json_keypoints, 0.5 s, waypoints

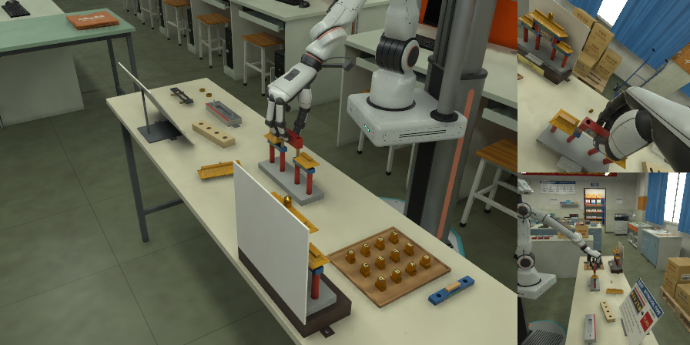R 499 287 167, 2 3 -100, 95 32 3, 15, tips 22 47 176, 34 83 178, 8 83 178, -14 61 80, -31 59 73. Base. Camera 788 1483 781, -14 -84 -52, -98 18 -2
{"arm": {"points": [496.7, 283.0, 286.9, 482.4, 281.3, 166.5, 515.5, 292.7, 167.5], "thumb": [22.0, 46.5, 176.5], "index": [33.6, 82.8, 177.8], "middle": [8.4, 82.9, 177.8], "ring": [-14.0, 60.9, 79.7], "little": [-30.9, 59.3, 72.6]}, "base": [0.0, 0.0, 0.000]}

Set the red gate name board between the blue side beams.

{"arm": {"points": [497.1, 283.9, 267.0, 489.8, 284.5, 146.8, 509.0, 291.2, 147.4], "thumb": [23.6, 60.5, 173.0], "index": [32.6, 75.7, 175.3], "middle": [8.7, 76.4, 174.7], "ring": [-14.4, 60.7, 78.9], "little": [-29.9, 58.8, 73.3]}, "base": [0.1, -0.2, 0.000]}
